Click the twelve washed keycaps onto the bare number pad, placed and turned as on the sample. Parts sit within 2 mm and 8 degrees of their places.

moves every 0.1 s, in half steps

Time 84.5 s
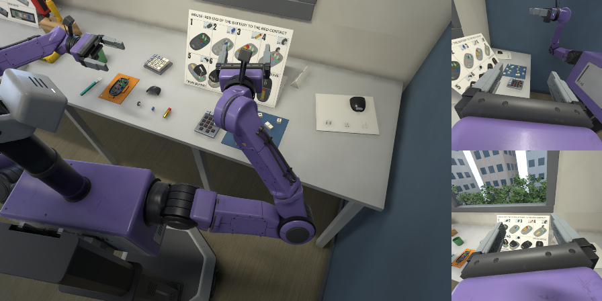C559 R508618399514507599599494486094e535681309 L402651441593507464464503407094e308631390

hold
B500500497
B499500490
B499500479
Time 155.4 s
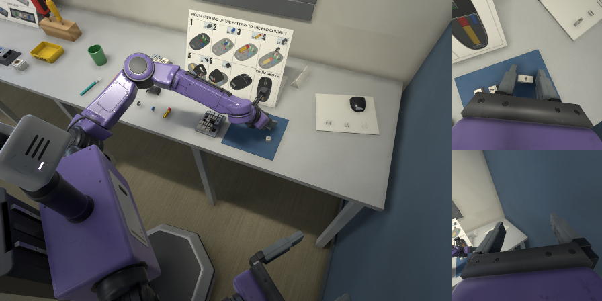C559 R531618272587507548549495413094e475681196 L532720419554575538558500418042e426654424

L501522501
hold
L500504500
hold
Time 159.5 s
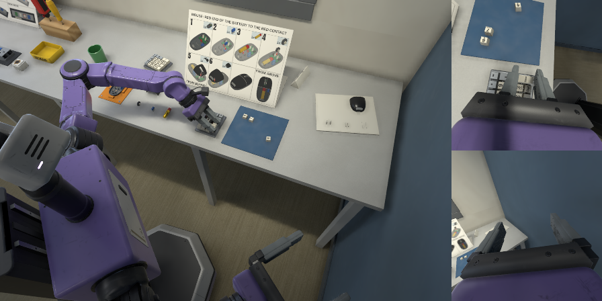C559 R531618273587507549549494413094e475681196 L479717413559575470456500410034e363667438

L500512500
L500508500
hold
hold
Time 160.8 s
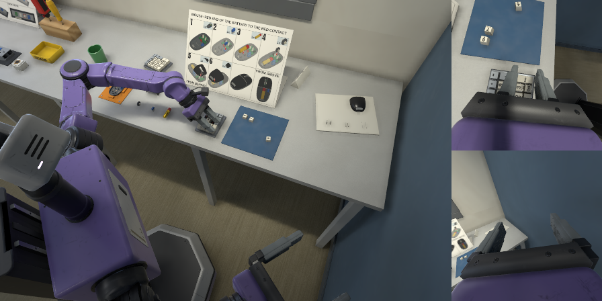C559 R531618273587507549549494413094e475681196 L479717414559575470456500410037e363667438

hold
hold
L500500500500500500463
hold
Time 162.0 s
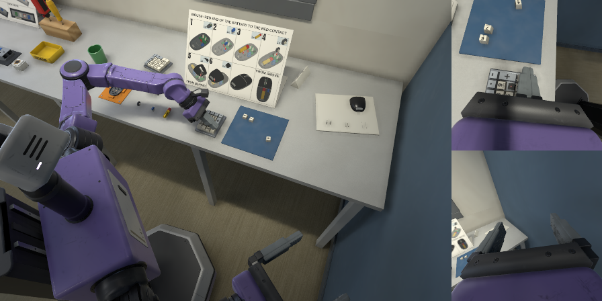C559 R531618272587507549549495413094e475681196 L479719414560574471456501410000e363667438

hold
hold
hold
L500506500
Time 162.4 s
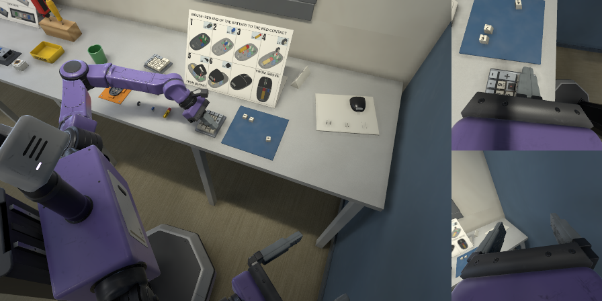C559 R531618272587507549549495413094e475681196 L479719414560574471456501410000e363668438

L503496500500496503500
L511482499500488503500
L522468496499478501523
L535462494500464500500
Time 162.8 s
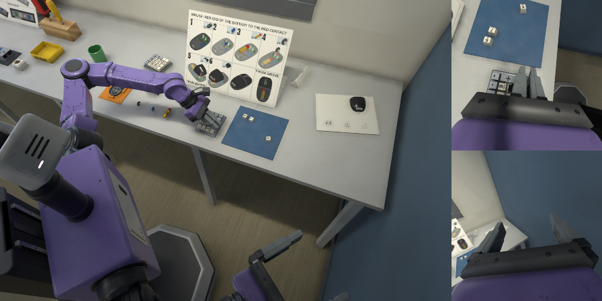C559 R531618273587507549549494413094e475681196 L481716413562575475463500407022e364667438

L545468492500454500500
L553478491501446501500
L558484493500440500500e575460506
L563488492500434500500e591458503
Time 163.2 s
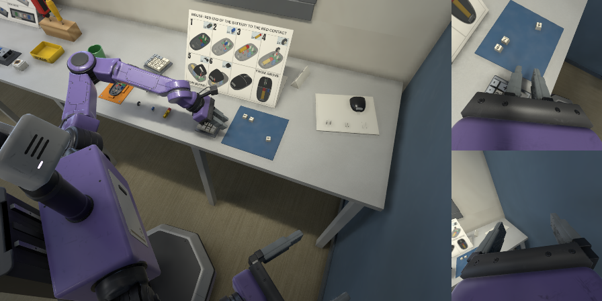C559 R531618273587507549549494413094e475681196 L490712412565576496493500400023e373661440

L569492492499428499500
L580494491500416500500
L591496488500402500500
L603498484501390499500
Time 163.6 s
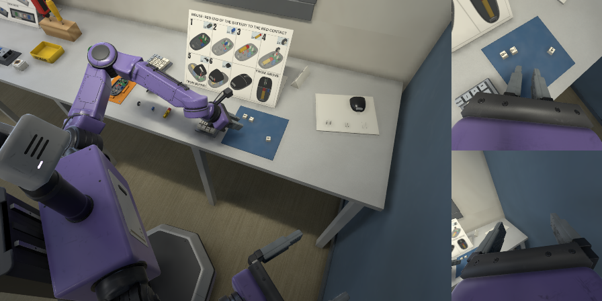C559 R531617273587507548549494413094e475681196 L501712411561576522534500406023e395652437

L608502481501382499500
L607506480501382499500
L599514476501386499500
L581522476501402499500
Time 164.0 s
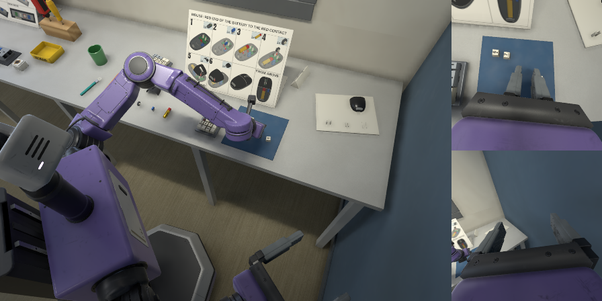C559 R531618273587507548549495413094e475681196 L521713408530576558589500454023e430647417

L564528477501420499500
L543538482500444500500
L528546490500462500500
L514544496
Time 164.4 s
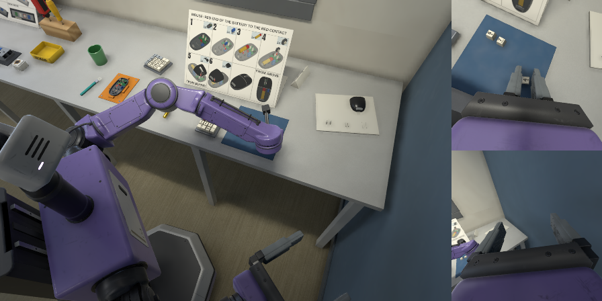C559 R531618273587507548549495413094e475681196 L529719405510576565599500485023e446655399

L506534500
L501520499
hold
L500504500
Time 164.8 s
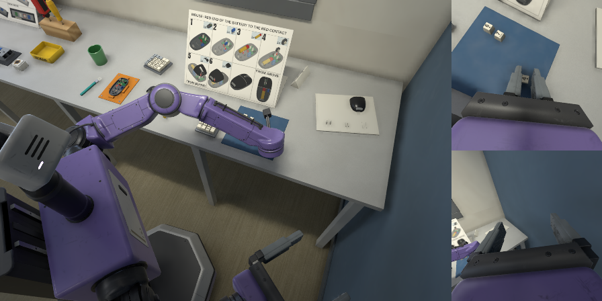C559 R531618273587507549549494413094e475681196 L529723405509576565599500487023e448658396

hold
hold
hold
hold
L499500501500500500487
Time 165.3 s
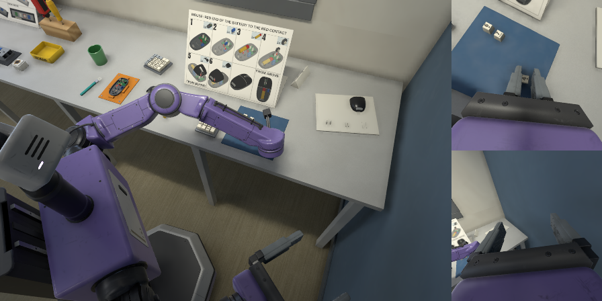C559 R531618273587507549549494413094e475681196 L529723405509576565599500487022e448658396

hold
L500500500
hold
L500494500500500500494
L500484500500500500504
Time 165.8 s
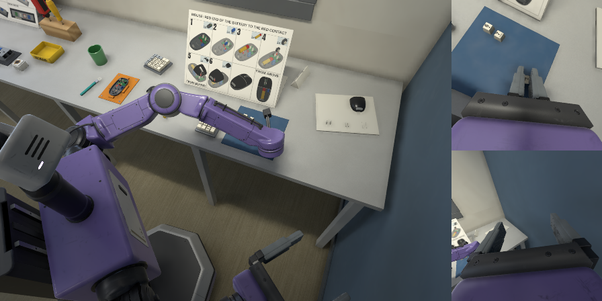C559 R531618273587507549549495413094e475681196 L529723405509576565599500487015e448658396

L493468502500504500500
L483450507499514499500
L464442516500534500500
L441446527500556500500
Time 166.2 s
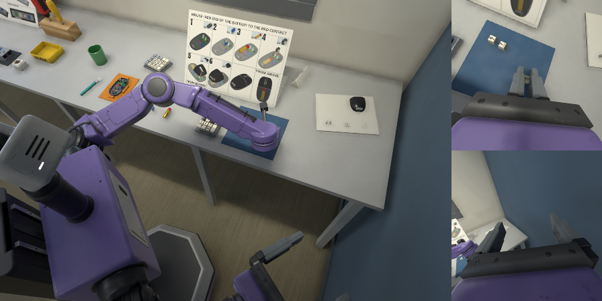C559 R531618272587507549549495413094e475681196 L526715407517575564597500475015e444652402

L413458537499580501500
L388470544499602501500
L372482544499616501500
L363490542499622501500
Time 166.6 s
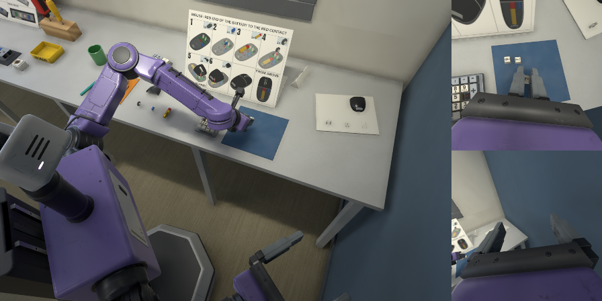C559 R531618273587507549549495413094e475681196 L508710415548576544567501426015e416645427

L370496534499616501500
L387498528499602499500
L404500524499588499500
L418502523499576499500
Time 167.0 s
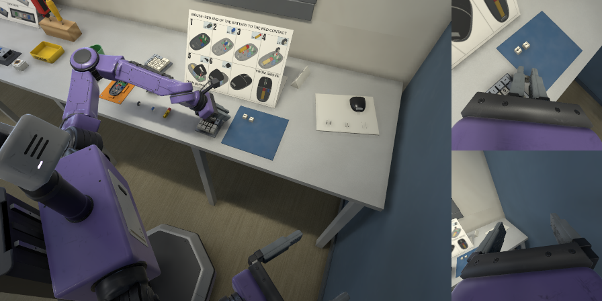C559 R531618273587507549549494413094e475681196 L489709420564576510516500401015e378657439

L423504523499570499500
L428508524499566499500
L432510522499562499500
L439512520500556500500
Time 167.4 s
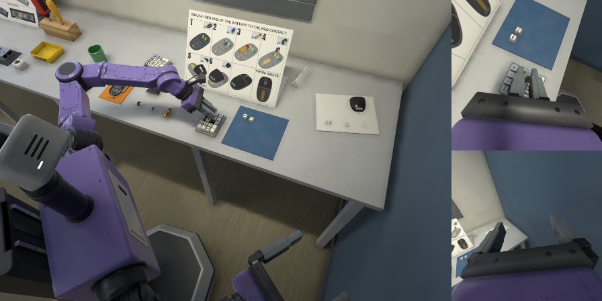C559 R531618273587507549549494413094e475681196 L477711424564576486479500402015e359668437

L447514517500548500500
L457518515500538500500
L468522509499528499500
L481526507500518500500
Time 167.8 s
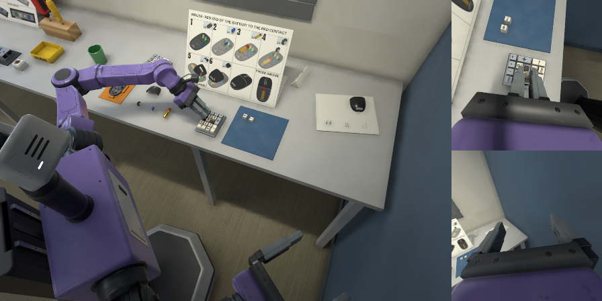C559 R531618273587507549549494413094e475681196 L470713426560575473458500409015e354673435

L490522502
hold
hold
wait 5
L499506501
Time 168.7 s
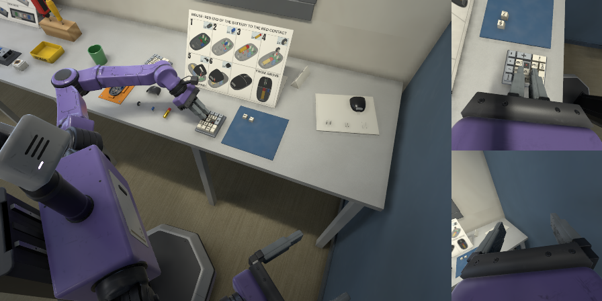C559 R531618273587507549549494413094e475681196 L469716426559576471456500410015e353673435

L499512501
L499516501
L500516500
L500512500
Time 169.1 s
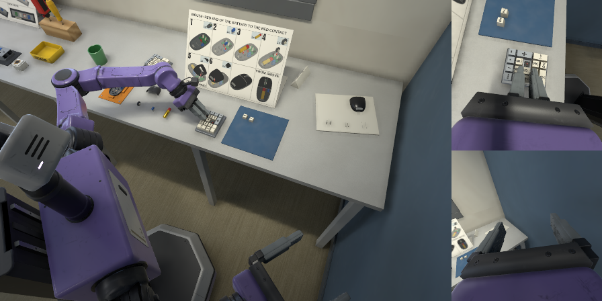C559 R531618273587507549549494413094e475681196 L469718426559576471456500410015e353673435

L500508500
L500504500
hold
hold
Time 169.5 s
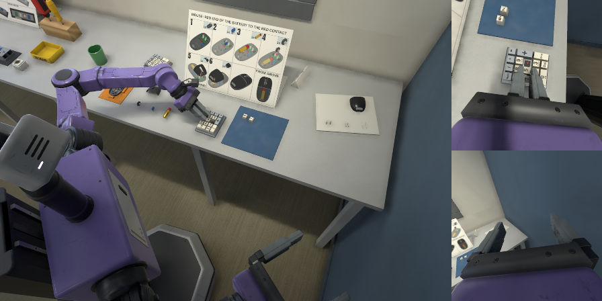C559 R531618273587507549549494413094e475681196 L469719426559576471456500410015e353673435

L500500500500500500510
L500500500500500500503
L500498500
L500494500
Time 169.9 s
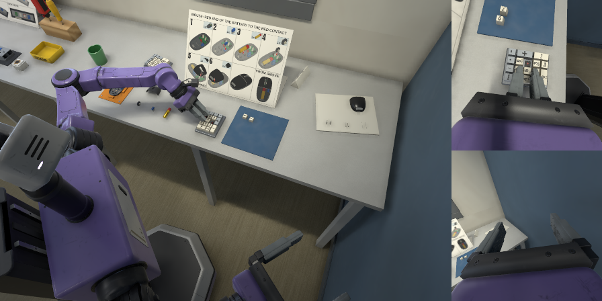C559 R531618273587507549549494413094e475681196 L469719426559576471456500410018e353673435

L501488501
hold
L501492499
hold
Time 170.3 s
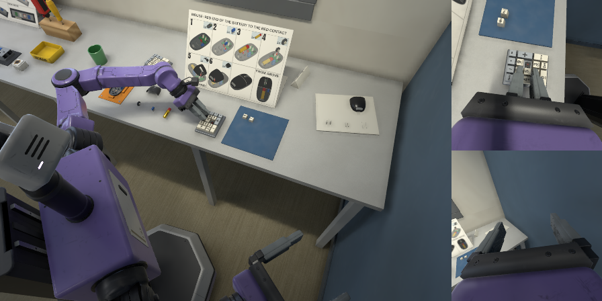C559 R531618273587507549549494413094e475681196 L469717426559576471456500410018e353673435

hold
hold
L500500500500500500482
hold
hold
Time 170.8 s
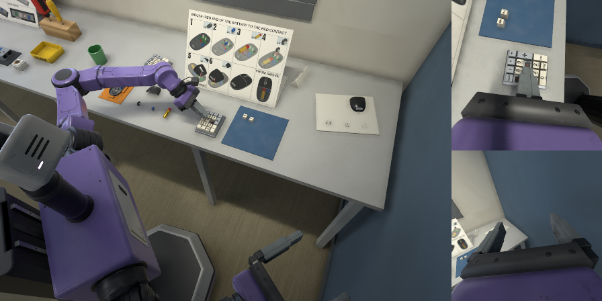C559 R531618273587507549549494413094e475681196 L469717426559576471456500410000e353673435

hold
L500504500
L500512500
L500520500
L499524499
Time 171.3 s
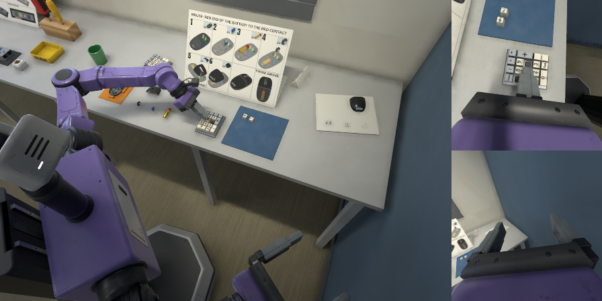C559 R531618273587507549549494413094e475681196 L469719426559576471456500410000e354673435

L499520499
L497520500
hold
hold
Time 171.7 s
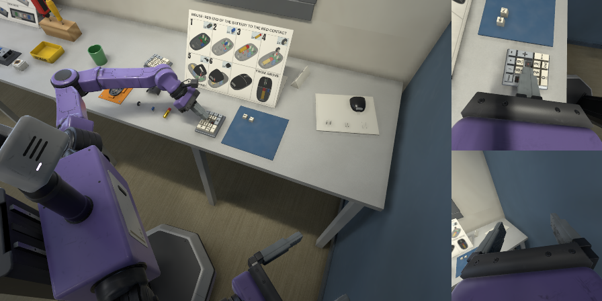C559 R531618272587507549549495413094e475681196 L469719426560575472456502410000e353674435

L500506500497498503500
L503494500497496503500
L516478503499482504500
L530462505500468503528
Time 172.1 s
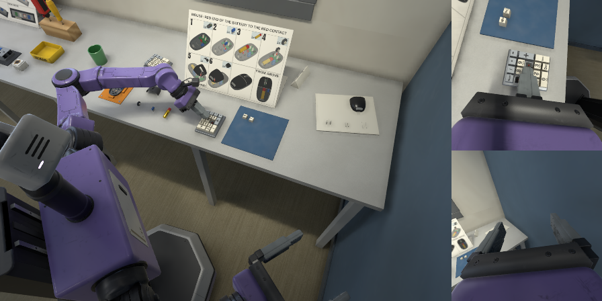C559 R531618273587507549549494413094e475681196 L471717427560576474461500408000e354673435

L546460509501452501500
L554468508500442500500
L560480511500436500500
L562486512499432499500
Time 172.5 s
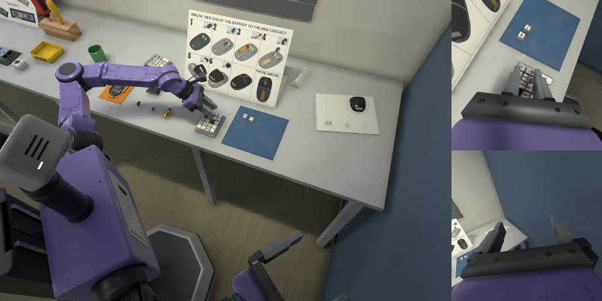C559 R531618273587507549549494413094e475681196 L480712428564576495493500400028e359668437

L564490512500430497500
L567494512501424499500e596448516
L576498514501414499500e629436508
L584500517501404499500e663432495
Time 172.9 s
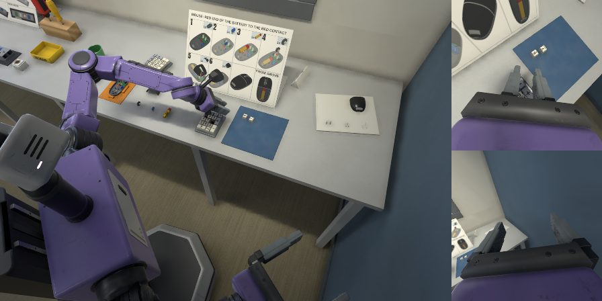C559 R531617273587507549549494413094e475681196 L491712431560577524537500407028e375659440

L590504519501396499500
L592510518501394499500
L581522511501404499500
L564532506501424499500
